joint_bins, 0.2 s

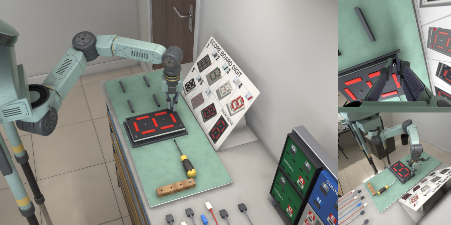R joints -52 107 89 92 74 90 -109, 762 41 66, 0 1 -100, 93 -37 0, 8. Torso joints 618. Base. Camera 333 -1082 1115, 26 69 -67, 94 -34 0

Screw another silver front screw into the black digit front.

130 122 123 126 134 133 217 0 128 128 128 128
